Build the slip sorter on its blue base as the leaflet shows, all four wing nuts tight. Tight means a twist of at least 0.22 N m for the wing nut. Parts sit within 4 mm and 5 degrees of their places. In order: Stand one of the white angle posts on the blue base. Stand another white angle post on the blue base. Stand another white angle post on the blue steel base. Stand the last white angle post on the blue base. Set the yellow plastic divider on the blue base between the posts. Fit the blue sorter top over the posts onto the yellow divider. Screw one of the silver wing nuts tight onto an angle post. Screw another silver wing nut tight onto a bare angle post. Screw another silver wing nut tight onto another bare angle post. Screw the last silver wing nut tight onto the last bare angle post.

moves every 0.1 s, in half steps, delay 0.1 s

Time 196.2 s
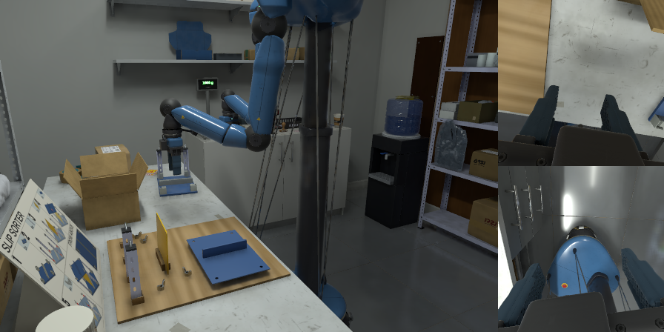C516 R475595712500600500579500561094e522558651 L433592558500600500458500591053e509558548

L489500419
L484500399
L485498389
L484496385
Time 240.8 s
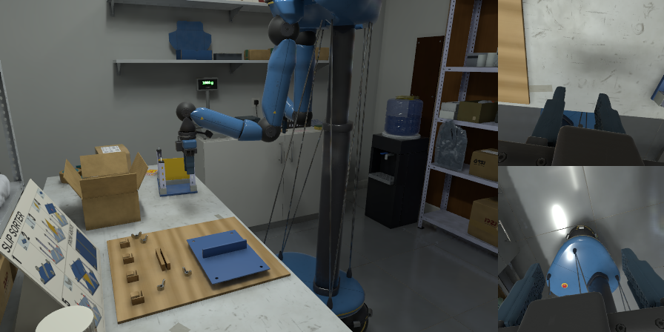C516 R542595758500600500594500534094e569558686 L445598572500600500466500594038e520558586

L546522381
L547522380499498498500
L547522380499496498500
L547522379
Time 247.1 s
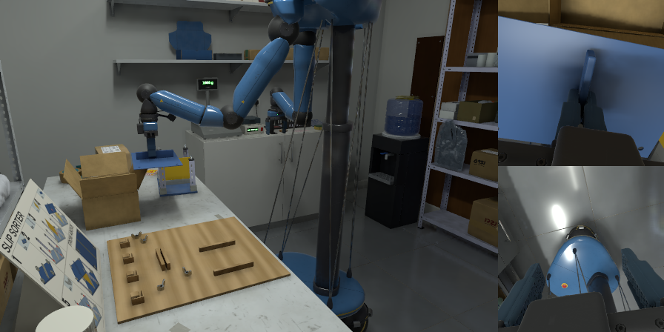C516 R542595758500600500594500534094e569558686 L408581580500600499466501594008e485544584

L504498626
L505496628500502500500
L505496628500504500500
L506496625502504499500
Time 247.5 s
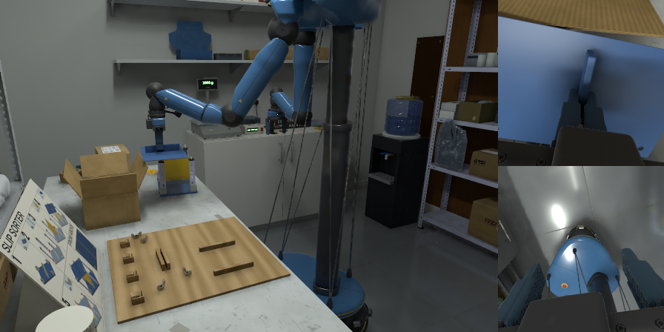C516 R542595758500600500594500534094e569558686 L409581608500600499468501595008e485544594

L505496624
L503496624502502499500
L503496620501504502500
L503498609
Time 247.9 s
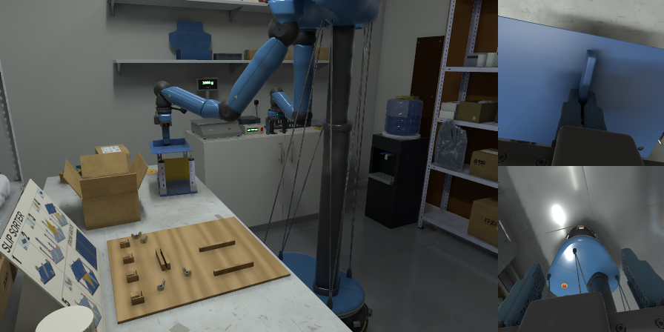C516 R542595758500600500594500534094e569558686 L410582636501600499470501595008e483541606

L504504580502502499500
L502512547
L500528520
L499538503
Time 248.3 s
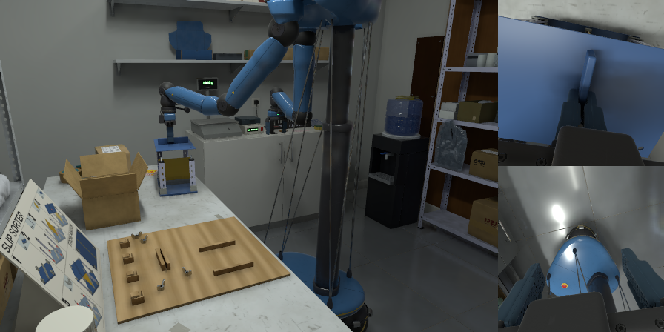C516 R542596758500600500594500534094e569558686 L410584651500600500471500596008e481537615

L501526497
L501506497
hold
hold
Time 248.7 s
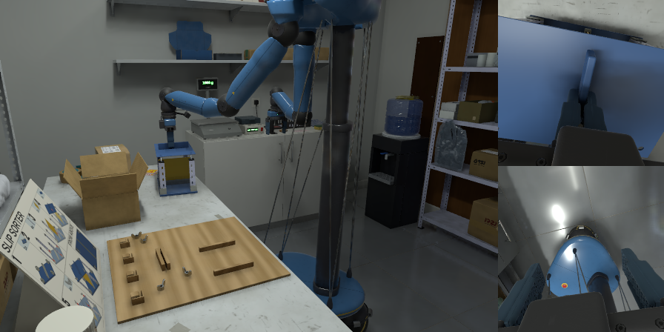C516 R542595758500600500594500534094e569558686 L410589651500600500471500596008e481537615

hold
hold
L500498500
L501500502
L502500504
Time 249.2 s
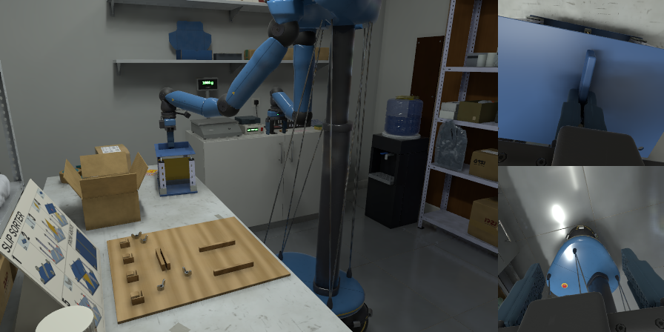C516 R542595758500600500594500534094e569558686 L410589651500600500471500596008e481537615

L501500502
L500500500
L502502499
L502502499
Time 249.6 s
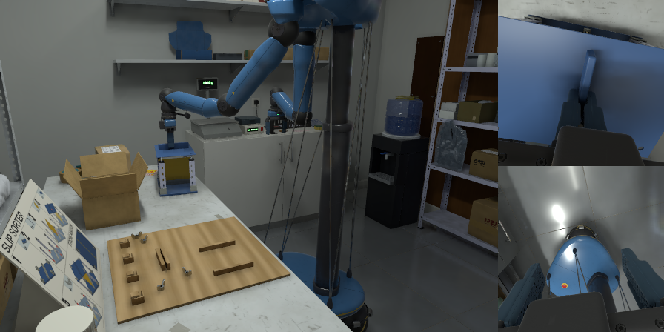C516 R542595758500600500594500534094e569558686 L410590651500600500471500596008e481537615

L502504499
L500506500
L500508500
L500508500
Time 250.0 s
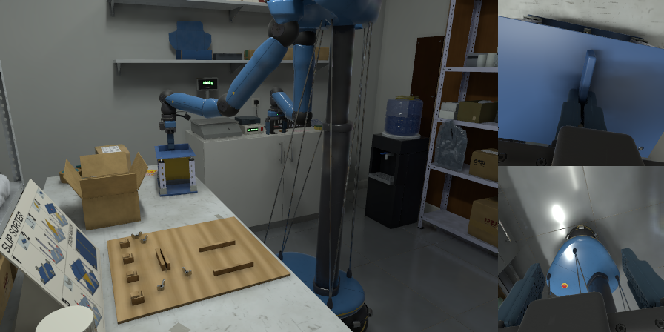C516 R542595758500600500594500534094e569558686 L410592651500600500471500596008e481537615

L502510499
L502510499
L502508499
hold
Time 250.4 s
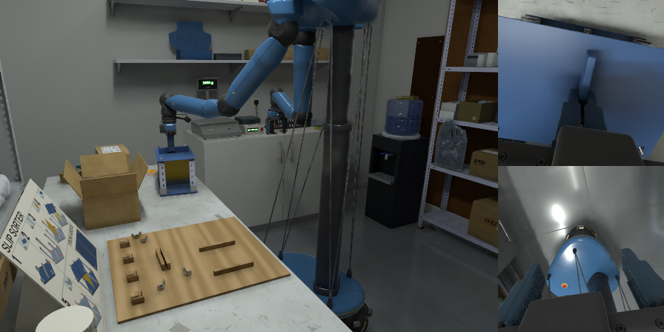C516 R542595758500600500594500534094e569558686 L410595651500600500471500596008e481537615

hold
hold
L500502500499500498515
hold
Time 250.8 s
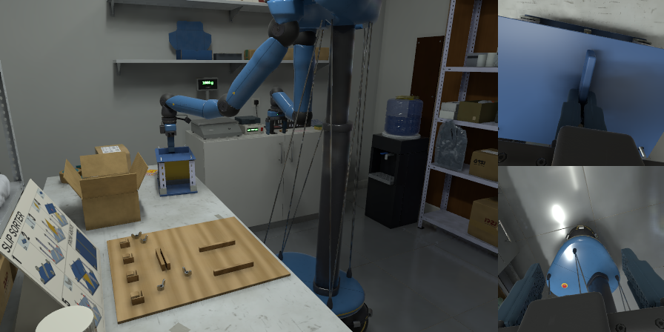C516 R542595758500600500594500534094e569558686 L410595651500600500471500596008e481537615

hold
hold
L500496500
L502474499
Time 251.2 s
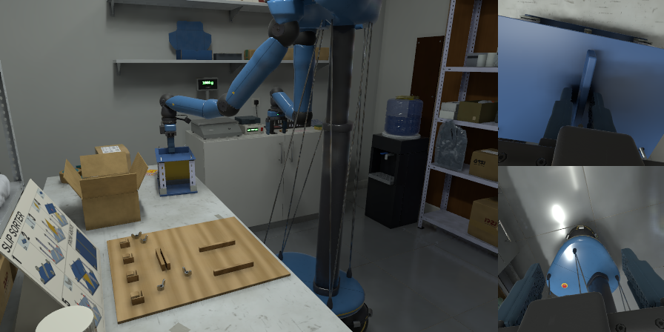C516 R542595758500600500594500534094e569558686 L410596651501600500471501596023e481537615

L503450496500500500511
L506442480500498500500
L510448455500494500500
L516470426500490500500
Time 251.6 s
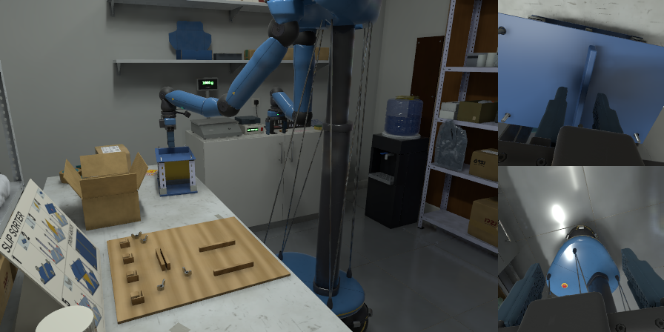C516 R542595758500600500594500534094e569558686 L411587650500600500471500596034e481538614

L521494404500486500500
L525506389500484500500
L527508383500484500500
L528508381499484498500
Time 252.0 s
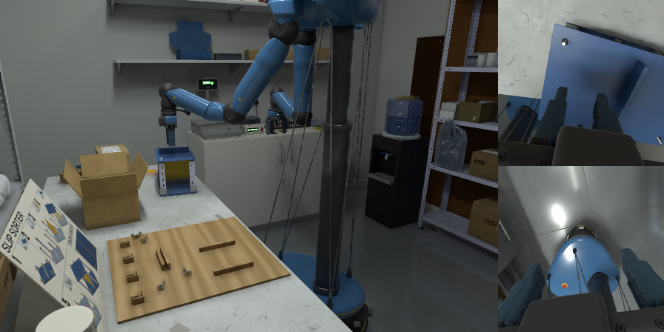C516 R542595758500600500594500534094e569558686 L415584630500600500461500592034e488545604

L528508381499484498500
L526508382498482501500
L522508382498482501500
L518508379499484498500
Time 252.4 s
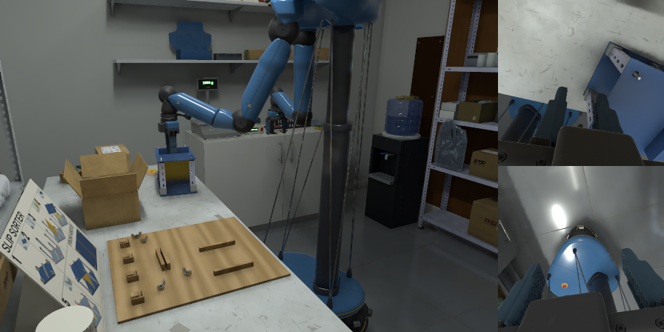C516 R542595758500600500594500534094e569558686 L421585604500600500450499586034e497551593

L516506380499484498500
L516504380497484499500
L516502380498484501500
L515512382498484501500
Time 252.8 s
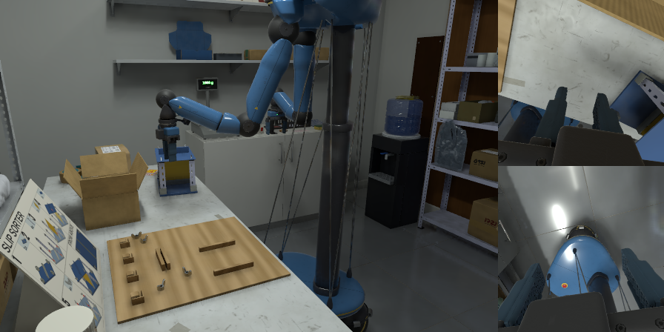C516 R542595758500600500594500534094e569558686 L425587577500600500440500580034e501552585

L515528387498484501500
L512550395500484500500
L512568404499486498500
L511578406497488499500
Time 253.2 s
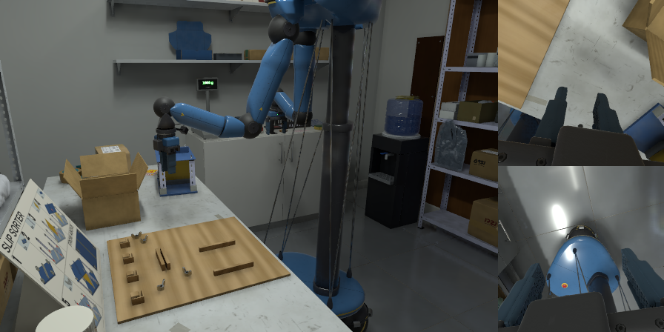C516 R542595758500600500594500534094e569558686 L429593552500600501430499572034e502552577

L510580409498488501500
L510582413498488501500
L511580420498490501500
L509566438498492501500
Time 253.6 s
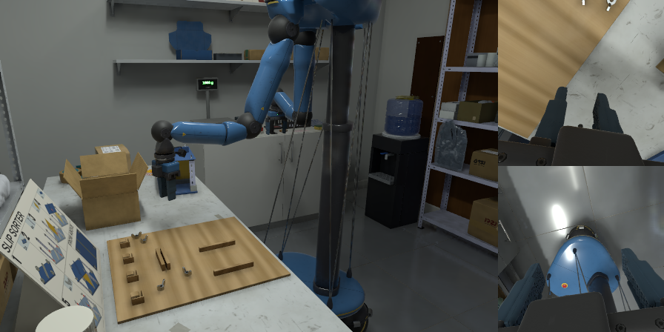C516 R542595758500600500594500534094e569558686 L431611533501600501424500565034e501551570

L505548460498494501500
L501526479
hold
hold
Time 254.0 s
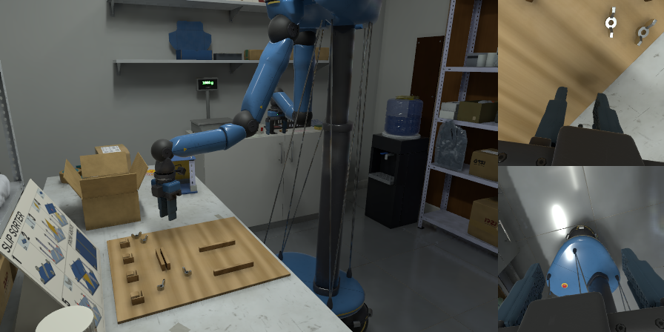C516 R542595758500600500594500534094e569558686 L433622523501600500421500561034e498549565

hold
hold
B503507507
B508519519
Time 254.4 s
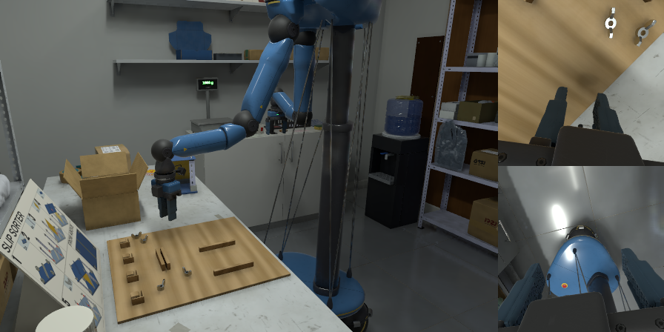C516 R542595758500600500594500534094e569558686 L433622523500600500421500561034e499549565

B513532531
B517543540
B520551548
B521555552
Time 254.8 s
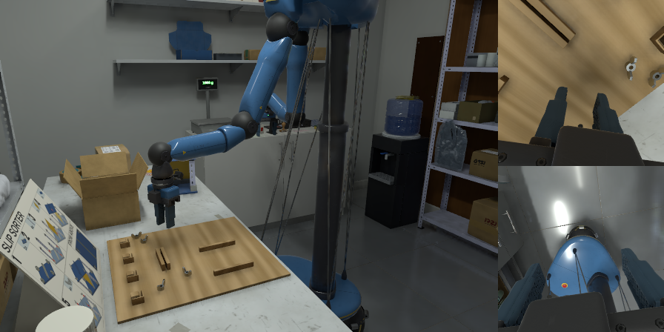C516 R523596746500600500591501542094e555558675 L434621502500600499416500554034e496549549

B520554551
B518549547
B516542541
B512531530
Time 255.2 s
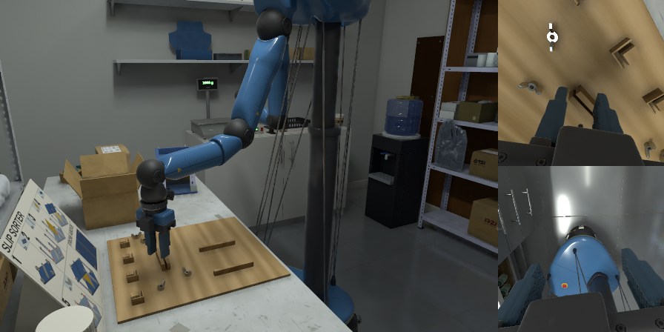C516 R490595715500600501583499556094e534558652 L440622461501600500409500541034e494549519

B507517518
hold
hold
hold
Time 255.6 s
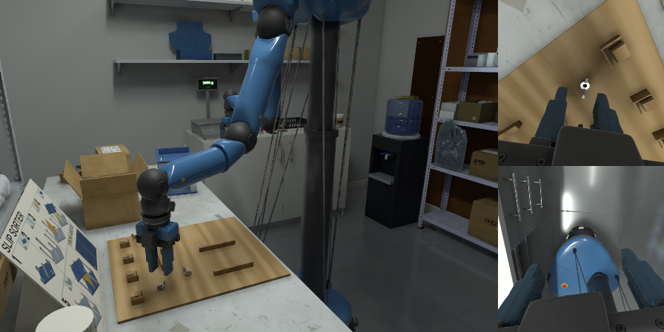C516 R479595703500600501579499561094e526558643 L445623445500600501406500535034e495549507

hold
hold
hold
hold
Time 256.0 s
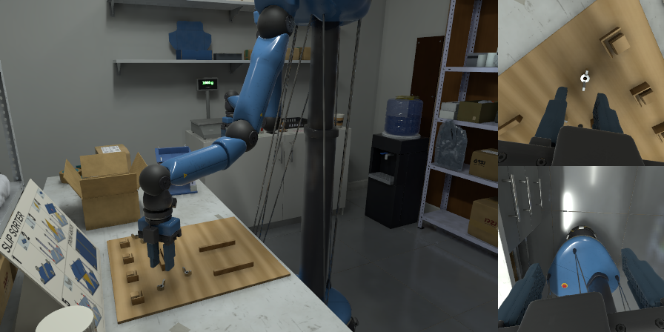C516 R480596705500600500579500561094e527558643 L445621447500600500406500535034e495549507

hold
hold
hold
L498520502500498500500
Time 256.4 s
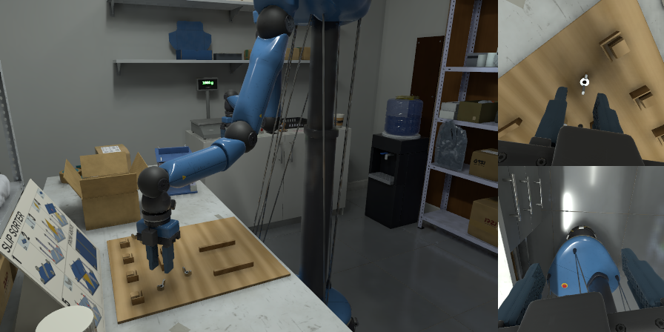C516 R480595704500600500579500561094e526558643 L445622447500600500406500535034e495549507

L494542501500496500500
L494554501500496500500
L494554503
L498544502
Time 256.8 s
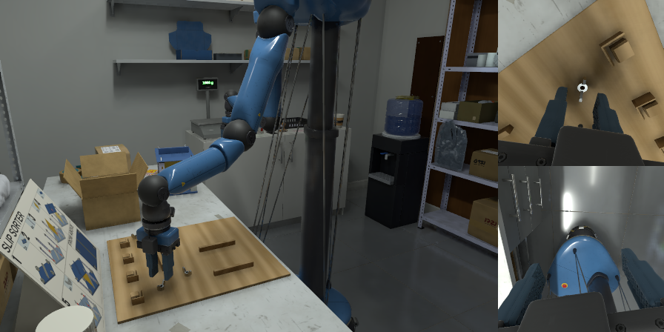C516 R480595704500600500579500561094e526558643 L444629447500600500406500533034e494547506

L500528502
L500514500
hold
hold
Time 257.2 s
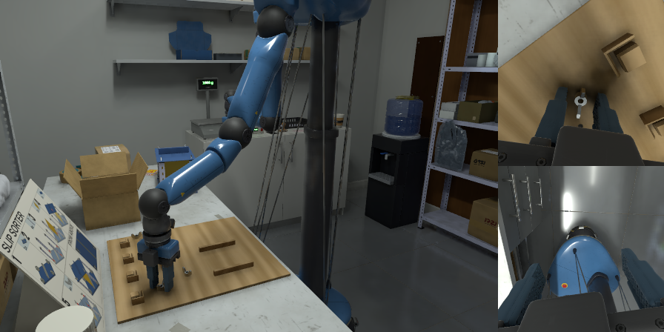C516 R480595704500600500579500561094e526558643 L444636447500600500405500533034e491545503

L502500500500498500466
hold
L500498502500500500500
hold
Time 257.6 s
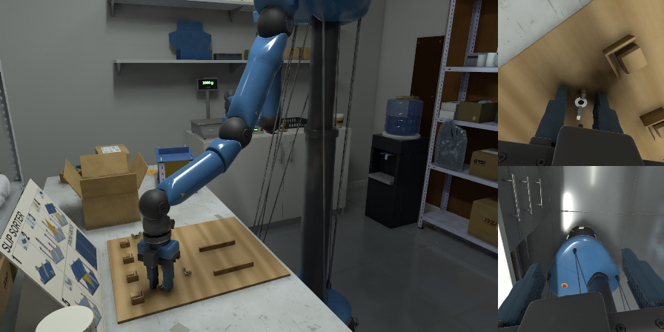C516 R480595704500600500579500561094e526558643 L444637447500600500405500532034e491545503

L500500500
hold
hold
hold
L500478500
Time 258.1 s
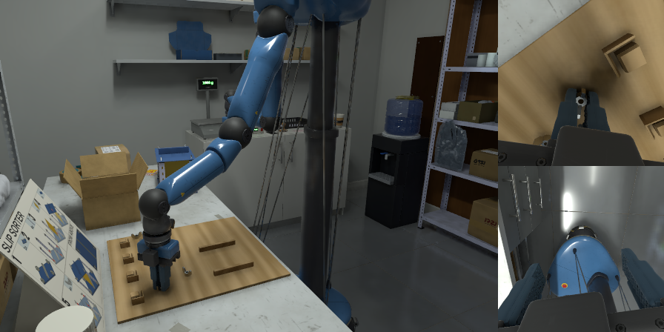C516 R480595704500600500579500561094e526558643 L444636447500600500405500532013e491545503

L500452502
L500438512
L500434528
L498444559
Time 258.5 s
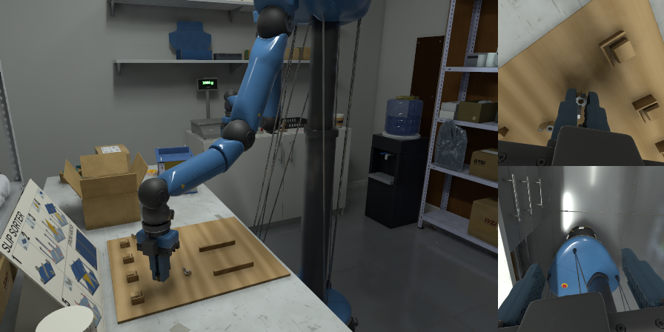C516 R480595704500600500579500561094e526558643 L444628448500600500405500532013e494548507

L497458591
L495470612
L494474620
L497476624
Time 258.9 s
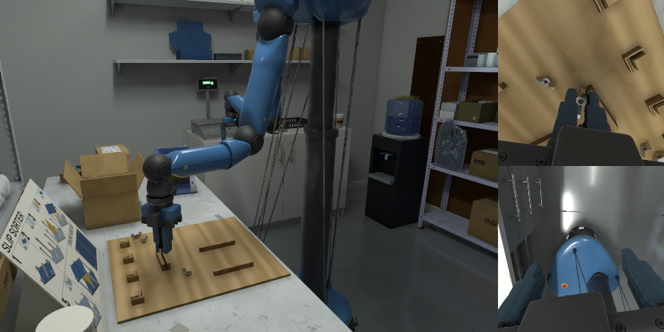C516 R480595704500600500579500561094e527558643 L443618466500600499405500532013e502554521

L497476624
L495476624
L495476624
L495476624
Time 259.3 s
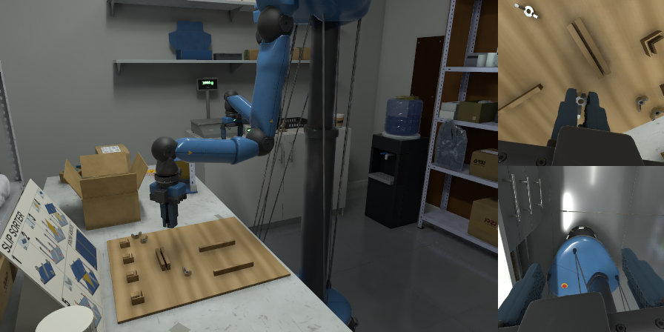C516 R480595704500600500579500561094e526558643 L442612493500600499405501532013e511558533

L495476624
L495476624
L495476622
L497476622
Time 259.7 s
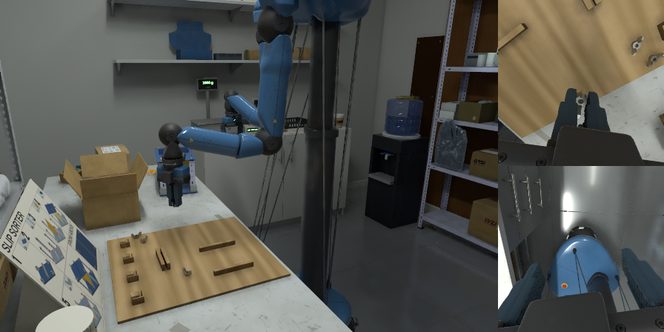C516 R480595704500600500579500561094e527558643 L441607520500600499405501532013e518558538

L495476624
L495476624502498500500
L495474624
L495476624
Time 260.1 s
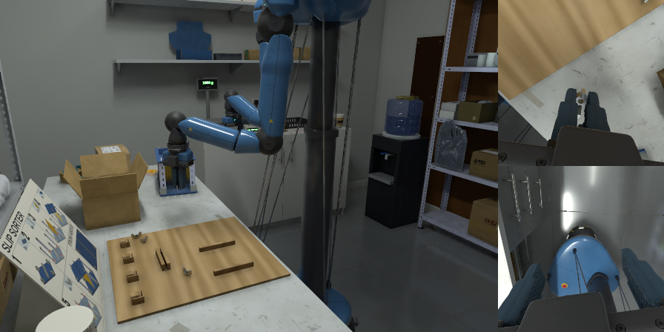C516 R480595704500600500579500561094e527558643 L440601547500600499405501531013e518558539

L495476624
L495476624
L495474626
L495474626
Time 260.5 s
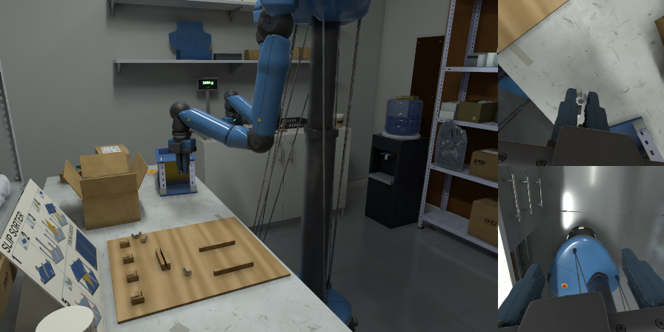C516 R480595704500600500579500561094e527558643 L439596573500600499405500531013e510557544

L495474624
L495476624
L495480624
L495484624
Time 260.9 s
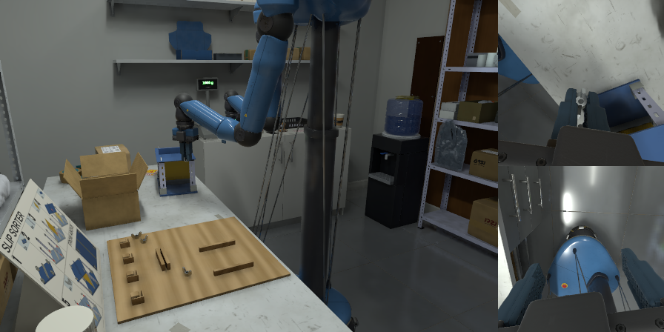C516 R480595704500600500579500561094e527558643 L437591600500600499405501531013e499554555

L496486618
L497490595
L497494567
L499498535
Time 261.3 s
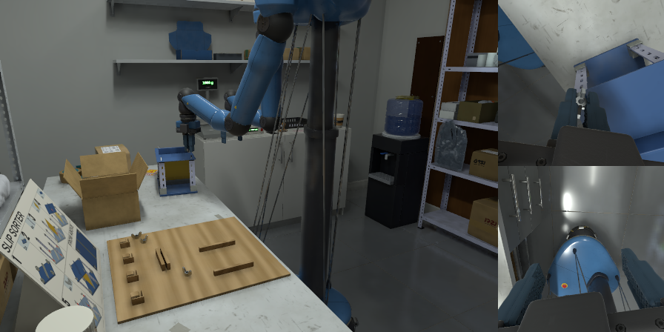C516 R480595704500600500579500561094e527558643 L436588625500600499405501531013e491547570

L499498510
hold
hold
hold
